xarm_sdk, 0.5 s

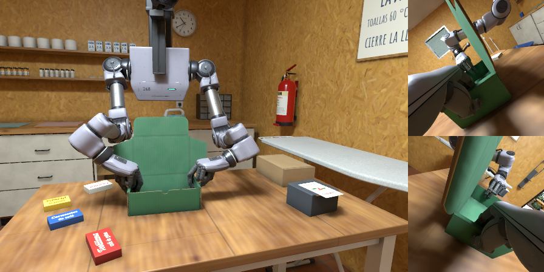R 525 -62 50, -9 8 -99, -11 99 9, 3, tips 13 40 123, 21 58 125, 5 58 125, -12 43 56, -28 40 51. L 495 163 52, 4 -42 -91, -13 90 -42, 5, tips 15 -41 121, 22 -61 125, 5 -61 124, -12 -43 56, -28 -40 51. Base. Camera 1334 123 380, -98 8 -17, 7 100 2
right.set_servo_cartesian([525.1, -62.1, 49.7, 174.6, -4.4, -173.0])
right.set_gripper_position(29)
right.move_thumb(13.1, 39.6, 122.8)
right.move_index(21.4, 57.6, 124.6)
right.move_middle(5.0, 58.1, 124.7)
right.move_ring(-11.8, 43.0, 55.7)
right.move_little(-27.7, 39.8, 51.1)
left.set_servo_cartesian([495.4, 163.2, 51.8, -155.2, -1.0, -172.2])
left.set_gripper_position(45)
left.move_thumb(15.0, -41.0, 121.2)
left.move_index(21.7, -61.0, 124.8)
left.move_middle(5.0, -61.3, 124.3)
left.move_ring(-11.8, -42.8, 55.5)
left.move_little(-27.8, -40.2, 50.6)
base.move(0.0, 0.0, 0.0)

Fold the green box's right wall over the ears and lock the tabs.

right.set_servo_cartesian([522.6, -63.7, 41.8, 174.9, -4.8, -173.1])
right.set_gripper_position(0)
right.move_thumb(19.0, 67.9, 108.7)
right.move_index(20.3, 41.0, 117.5)
right.move_middle(5.0, 43.0, 116.8)
right.move_ring(-11.9, 43.3, 56.5)
right.move_little(-27.3, 39.1, 51.6)
left.set_servo_cartesian([496.8, 158.8, 45.8, -170.3, -8.7, -172.2])
left.set_gripper_position(0)
left.move_thumb(18.9, -65.4, 109.3)
left.move_index(20.7, -43.0, 117.8)
left.move_middle(5.0, -46.3, 118.3)
left.move_ring(-11.7, -43.1, 56.2)
left.move_little(-27.6, -40.3, 51.0)
base.move(0.0, 0.3, 0.0)
